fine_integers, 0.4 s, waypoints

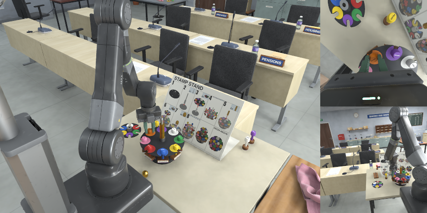R 382 125 109, 0 0 -100, 86 -50 0, 24. Base. Camera -223 -562 850, 59 59 -55, 70 -71 -2
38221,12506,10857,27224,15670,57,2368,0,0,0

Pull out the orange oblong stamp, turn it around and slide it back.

38195,13265,11386,27226,15666,44,0,6,-5,2
